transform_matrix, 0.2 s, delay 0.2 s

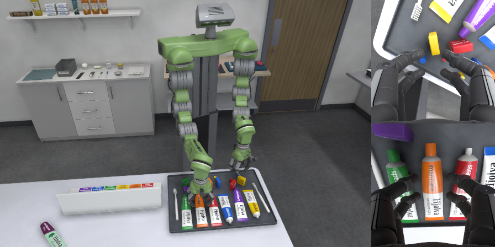R 530 -307 45, -9 3 -100, 35 94 0, 43, tips 18 -30 146, 18 29 146, -18 31 146, -18 -31 147. L 469 -51 86, 0 0 -100, 23 -97 0, 28, tips 18 21 147, 18 -22 147, -18 -22 147, -18 21 146. Base. Camera 1247 -691 1005, -77 34 -55, 41 91 -1
right matrix: -0.932 0.353 -0.089 0.530 0.351 0.936 0.031 -0.307 0.094 -0.002 -0.996 0.045; gripper: 0.043; thumb: 0.018 -0.030 0.146; index: 0.018 0.029 0.146; middle: -0.018 0.031 0.146; ring: -0.018 -0.031 0.147
left matrix: 0.974 0.226 -0.003 0.469 0.226 -0.974 0.000 -0.051 -0.003 -0.001 -1.000 0.086; gripper: 0.028; thumb: 0.018 0.021 0.147; index: 0.018 -0.022 0.147; middle: -0.018 -0.022 0.147; ring: -0.018 0.021 0.146
base: 0.000 0.000 0.000

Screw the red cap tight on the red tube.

right matrix: -0.937 0.338 -0.087 0.551 0.336 0.941 0.030 -0.253 0.093 -0.001 -0.996 0.068; gripper: 0.045; thumb: 0.018 -0.031 0.146; index: 0.018 0.030 0.146
left matrix: 0.974 0.226 -0.002 0.469 0.226 -0.974 0.000 -0.051 -0.002 0.000 -1.000 0.086; thumb: 0.019 0.021 0.147; index: 0.018 -0.022 0.146; ring: -0.018 0.021 0.147
